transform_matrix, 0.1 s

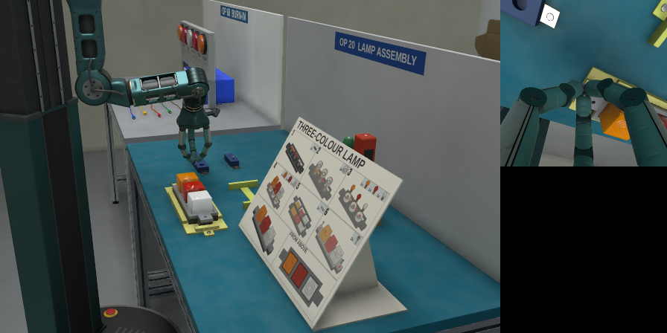R 270 173 85, 2 -3 -100, 53 -85 4, 5, tips 0 -10 153, 9 5 152, -10 6 152. Base. Camera 839 -1210 608, -26 90 -35, 96 28 1
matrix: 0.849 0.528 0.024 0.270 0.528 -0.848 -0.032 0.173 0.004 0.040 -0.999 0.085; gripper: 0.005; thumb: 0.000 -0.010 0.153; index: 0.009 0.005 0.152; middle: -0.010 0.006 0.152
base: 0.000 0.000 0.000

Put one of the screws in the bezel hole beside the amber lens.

matrix: 0.825 0.564 0.028 0.263 0.565 -0.823 -0.055 0.129 -0.008 0.061 -0.998 0.081; gripper: 0.000; thumb: 0.000 -0.005 0.150; index: 0.003 0.002 0.149; middle: -0.004 0.002 0.149
